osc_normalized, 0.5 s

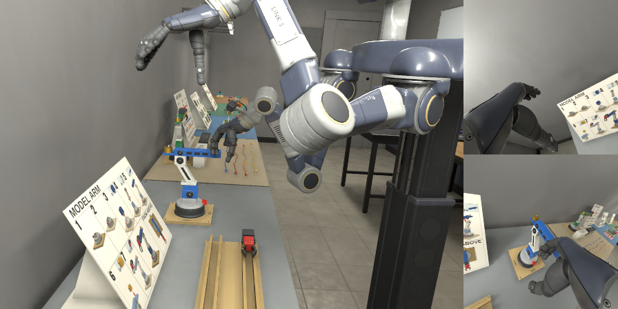R 437 -224 1069, 21 5 -98, 55 -83 8, 55, tips 15 11 125, 24 82 125, 6 82 126, -10 40 66, -21 39 60. L 577 193 1345, 20 0 -98, -98 0 -20, 96, tips 15 12 123, 21 -106 124, 4 -106 125, -13 -107 122, -28 -104 102. Base. Camera 537 949 1378, -11 -96 -25, -99 10 5

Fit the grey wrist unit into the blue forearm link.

[-0.280, 0.329, -0.278, -0.081, 0.105, 0.534, -0.15, 0.000, 0.000, 0.000, 0.000, 0.000, 0.000, 0.000, 0.000, 0.000, 0.000, 0.000, 0.000, 0.000, 0.000, 0.000, 0.000, 0.000, 0.000, 0.000, 0.000, 0.000, -1.00, 0.000, 0.000, 0.000, 0.000, 0.000, 0.000, 0.000, 0.000, 0.000, 0.000, 0.000, 0.000, 0.000, 0.000, 0.000, 0.000, 0.000, 0.000]
